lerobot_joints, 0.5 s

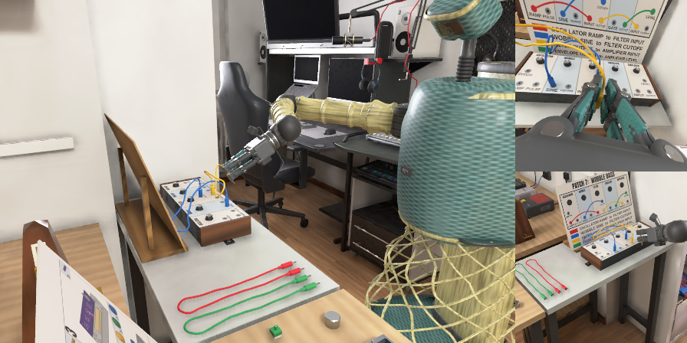R joints 93 46 89 127 35 71 85, 762 -54 118, 84 20 -51, 17 -98 -10, 10. Torso joints 470. Base. Camera 846 1029 471, -15 -94 -31, -99 16 -1
{"j1.pos": 93.1, "j2.pos": 45.7, "j3.pos": 88.9, "j4.pos": 126.9, "j5.pos": 34.8, "j6.pos": 70.7, "j7.pos": 85.1, "grip.pos": 9, "t1.pos": 469.9, "forward.pos": 0.0, "left.pos": 0.0, "turn_left.pos": 0.0}

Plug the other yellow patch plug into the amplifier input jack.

{"j1.pos": 86.0, "j2.pos": 57.1, "j3.pos": 88.5, "j4.pos": 125.8, "j5.pos": 8.8, "j6.pos": 51.9, "j7.pos": 86.5, "grip.pos": 0, "t1.pos": 471.2, "forward.pos": -0.2, "left.pos": 0.0, "turn_left.pos": 0.0}
